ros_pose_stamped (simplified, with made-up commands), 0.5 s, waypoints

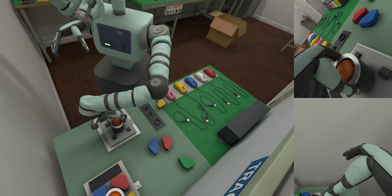R 379 2 460, 68 51 -53, 60 -80 0, 81, tips 13 -10 103, 18 89 104, 3 90 105. L 400 146 87, 1 0 -100, 63 -78 1, 67, tips 14 -1 104, 18 -81 105, 4 -80 105. Base. Camera 699 348 742, -62 -12 -78, -31 95 9
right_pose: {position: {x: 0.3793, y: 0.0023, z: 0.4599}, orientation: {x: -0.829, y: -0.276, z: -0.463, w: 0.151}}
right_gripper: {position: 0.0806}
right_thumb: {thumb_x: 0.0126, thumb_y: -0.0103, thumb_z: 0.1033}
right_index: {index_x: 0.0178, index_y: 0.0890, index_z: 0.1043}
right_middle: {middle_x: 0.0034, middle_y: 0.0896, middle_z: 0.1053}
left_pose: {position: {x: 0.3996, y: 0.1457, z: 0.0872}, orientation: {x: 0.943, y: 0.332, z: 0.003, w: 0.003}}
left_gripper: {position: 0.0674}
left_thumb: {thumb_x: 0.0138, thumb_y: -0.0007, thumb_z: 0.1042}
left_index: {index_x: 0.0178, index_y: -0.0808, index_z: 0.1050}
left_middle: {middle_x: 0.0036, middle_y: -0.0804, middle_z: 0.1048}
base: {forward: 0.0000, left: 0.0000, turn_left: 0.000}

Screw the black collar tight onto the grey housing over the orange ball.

right_pose: {position: {x: 0.3798, y: 0.0022, z: 0.4602}, orientation: {x: -0.829, y: -0.276, z: -0.462, w: 0.151}}
left_pose: {position: {x: 0.3980, y: 0.1460, z: 0.0858}, orientation: {x: 0.985, y: -0.174, z: 0.000, w: 0.003}}
left_gripper: {position: 0.0526}
left_thumb: {thumb_x: 0.0134, thumb_y: -0.0163, thumb_z: 0.1042}
left_index: {index_x: 0.0177, index_y: -0.0702, index_z: 0.1060}
left_middle: {middle_x: 0.0040, middle_y: -0.0748, middle_z: 0.1050}
base: {forward: 0.0001, left: 0.0001, turn_left: 0.000}
